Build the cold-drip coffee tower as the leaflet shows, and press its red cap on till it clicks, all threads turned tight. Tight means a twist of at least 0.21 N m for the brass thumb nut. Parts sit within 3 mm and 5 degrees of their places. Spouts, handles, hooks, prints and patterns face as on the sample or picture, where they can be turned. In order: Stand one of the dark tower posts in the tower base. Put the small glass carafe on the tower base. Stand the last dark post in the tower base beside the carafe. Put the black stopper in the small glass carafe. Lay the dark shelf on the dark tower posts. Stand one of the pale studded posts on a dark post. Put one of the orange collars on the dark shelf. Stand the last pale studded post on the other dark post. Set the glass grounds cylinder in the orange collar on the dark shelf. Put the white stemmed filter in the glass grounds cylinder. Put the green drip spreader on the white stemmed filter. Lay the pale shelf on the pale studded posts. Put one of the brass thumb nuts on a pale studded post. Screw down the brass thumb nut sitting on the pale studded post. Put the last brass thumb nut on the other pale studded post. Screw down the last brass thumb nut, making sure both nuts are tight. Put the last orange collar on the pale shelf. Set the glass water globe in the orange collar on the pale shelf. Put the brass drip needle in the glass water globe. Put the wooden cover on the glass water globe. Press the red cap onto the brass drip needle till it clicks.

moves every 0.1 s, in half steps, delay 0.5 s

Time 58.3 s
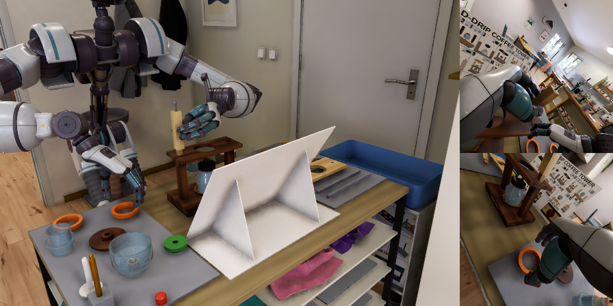C521 R417627490502600499595498467089t521503653i530612654m506613654e276564487 L462580506422525442441501581018t522461653i534422654m509422654e513597667

L500516498t502475491m499513494
L500518498t502472490i497515495m499515494
L500522498t502468488i497517494m499516493
L500524500t502467487i497518493m498517492
L500524500
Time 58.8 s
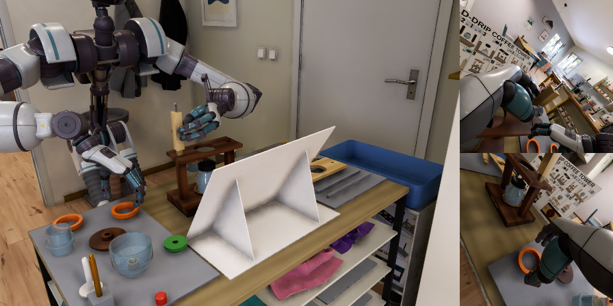C521 R417626490502600499595498467089t521503653i530612654m506613654e276564487 L462581506422525442441502580018t522461653i534422654m509422654e513597668

L500522498502498500500
L498522498
hold
L500518498
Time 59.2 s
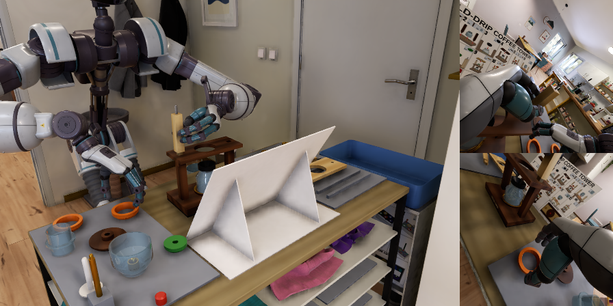C521 R416626490502600499595498467089t521503653i530612654m506613654e276564487 L462583505423525442440501580018t523460653i533422654m510422654e512598668

hold
Lt502466486i498517494m499516493
R502504498 L500514500t501474490i498513496m499512495
R502516496 L500508500502500500500t500491498i499504499m500504499
